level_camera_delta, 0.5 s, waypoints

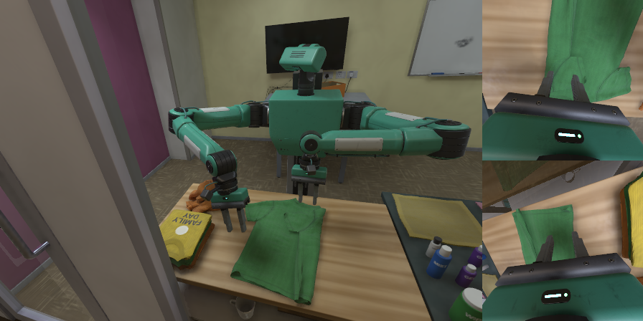R -52 518 519, 14 94 -32, -92 25 31, 38. L 199 521 638, -3 98 -20, -92 5 39, 38. Base. Camera 1458, -3 48 88, 100 7 0

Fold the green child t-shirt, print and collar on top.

R477491565514502508503 L494493440497501506503 B500500500
